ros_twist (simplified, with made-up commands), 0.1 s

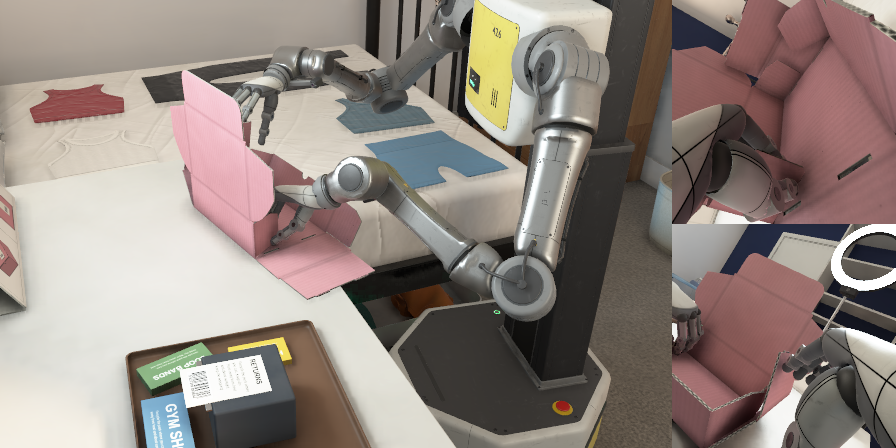R 593 -165 886, 36 50 -79, 57 55 61, 104, tips 9 -8 133, 25 111 135, 6 112 136, -11 112 131. L 598 146 799, 48 5 -88, -56 79 -26, 0, tips 18 -48 132, 20 -61 136, 6 -60 136, -11 -61 131. Base. Camera 779 1400 1578, -20 -84 -51, -97 23 1

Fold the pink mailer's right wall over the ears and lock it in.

right_twist: {linear: {x: -0.042, y: 0.106, z: 0.002}, angular: {x: 0.18, y: 0.01, z: -0.63}}
right_gripper: {position: 0.090}
right_thumb: {thumb_x: 0.001, thumb_y: -0.022, thumb_z: -0.004}
right_index: {index_x: 0.000, index_y: 0.000, index_z: 0.000}
right_middle: {middle_x: 0.000, middle_y: 0.000, middle_z: 0.000}
right_ring: {ring_x: 0.000, ring_y: 0.000, ring_z: 0.000}
left_twist: {linear: {x: 0.000, y: 0.000, z: 0.000}, angular: {x: 0.00, y: 0.00, z: 0.00}}
left_gripper: {position: 0.000}
left_thumb: {thumb_x: 0.000, thumb_y: 0.000, thumb_z: 0.000}
left_index: {index_x: 0.000, index_y: 0.000, index_z: 0.000}
left_middle: {middle_x: 0.000, middle_y: 0.000, middle_z: 0.000}
left_ring: {ring_x: 0.000, ring_y: 0.000, ring_z: 0.000}
cmd_vel: {linear: {x: 0.000, y: 0.000}, angular: {z: 0.00}}
